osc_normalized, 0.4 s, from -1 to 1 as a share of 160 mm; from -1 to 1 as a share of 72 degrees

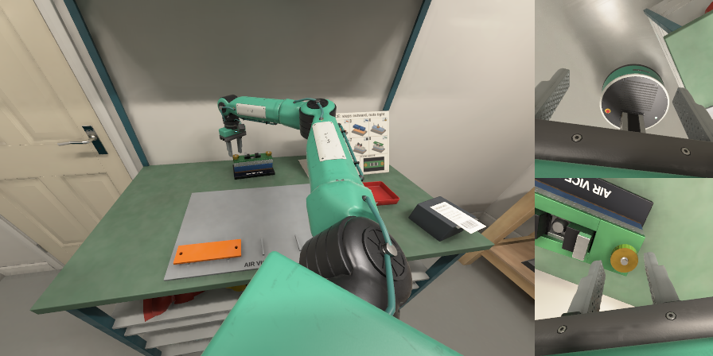R 624 -631 118, -1 0 -100, 23 97 0, 42. L 671 208 326, 0 0 -100, 0 -100 0, 110. Base. Head -58 36. Camera 103 -76 509, 43 -69 -59, -85 -53 0

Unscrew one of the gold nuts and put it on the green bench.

[-0.001, 0.004, -0.121, 0.000, 0.000, 0.000, 0.24, 0.000, 0.000, 0.000, 0.000, 0.000, 0.000, -1.00, 0.000, 0.000, 0.000, 0.000, 0.000]
